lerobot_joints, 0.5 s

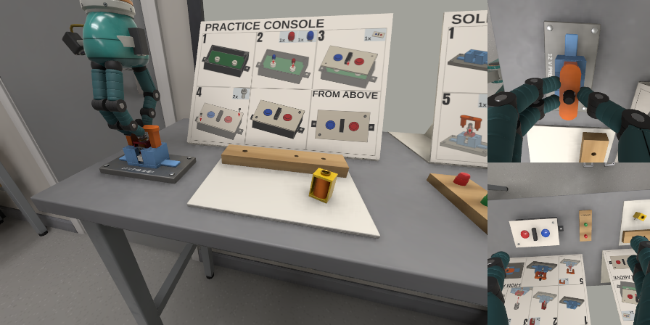R joints 126 85 -74 95 -60 115 136, 402 -309 375, 0 0 -100, 0 100 0, 126, tips 0 -75 146, 12 74 147, -12 74 147. L joints 93 76 -79 108 -83 82 52, 457 268 85, -1 0 -100, 100 1 -1, 16, tips 0 17 145, 12 -16 146, -12 -16 147. Torso joints 463. Base. Head 14 28. Camera 196 22 178, 86 21 -47, 24 -97 0
{"right_j1.pos": 126.5, "right_j2.pos": 84.6, "right_j3.pos": -74.0, "right_j4.pos": 95.2, "right_j5.pos": -60.4, "right_j6.pos": 115.0, "right_j7.pos": 135.5, "right_grip.pos": 100, "right_thumb_x.pos": 0.0, "right_thumb_y.pos": -74.9, "right_thumb_z.pos": 145.6, "right_index_x.pos": 11.5, "right_index_y.pos": 73.6, "right_index_z.pos": 146.7, "right_middle_x.pos": -11.5, "right_middle_y.pos": 73.6, "right_middle_z.pos": 146.7, "left_j1.pos": 93.5, "left_j2.pos": 76.2, "left_j3.pos": -79.0, "left_j4.pos": 107.9, "left_j5.pos": -82.9, "left_j6.pos": 81.7, "left_j7.pos": 52.2, "left_grip.pos": 13, "left_thumb_x.pos": 0.0, "left_thumb_y.pos": 17.2, "left_thumb_z.pos": 145.1, "left_index_x.pos": 11.5, "left_index_y.pos": -15.9, "left_index_z.pos": 146.3, "left_middle_x.pos": -11.5, "left_middle_y.pos": -15.8, "left_middle_z.pos": 146.6, "t1.pos": 463.1, "forward.pos": 0.0, "left.pos": 0.0, "turn_left.pos": 0.0, "pan.pos": 13.8, "tilt.pos": 28.1}

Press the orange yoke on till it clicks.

{"right_j1.pos": 126.4, "right_j2.pos": 84.6, "right_j3.pos": -74.1, "right_j4.pos": 95.2, "right_j5.pos": -60.5, "right_j6.pos": 114.9, "right_j7.pos": 135.5, "right_grip.pos": 100, "right_thumb_x.pos": 0.0, "right_thumb_y.pos": -74.9, "right_thumb_z.pos": 145.6, "right_index_x.pos": 11.5, "right_index_y.pos": 73.6, "right_index_z.pos": 146.8, "right_middle_x.pos": -11.5, "right_middle_y.pos": 73.6, "right_middle_z.pos": 146.8, "left_j1.pos": 96.1, "left_j2.pos": 77.0, "left_j3.pos": -78.3, "left_j4.pos": 107.7, "left_j5.pos": -80.5, "left_j6.pos": 84.1, "left_j7.pos": 51.8, "left_grip.pos": 17, "left_thumb_x.pos": 0.0, "left_thumb_y.pos": 21.4, "left_thumb_z.pos": 145.1, "left_index_x.pos": 11.5, "left_index_y.pos": -20.0, "left_index_z.pos": 146.1, "left_middle_x.pos": -11.5, "left_middle_y.pos": -19.9, "left_middle_z.pos": 146.5, "t1.pos": 463.3, "forward.pos": 0.2, "left.pos": 0.0, "turn_left.pos": 0.0, "pan.pos": 13.8, "tilt.pos": 28.1}
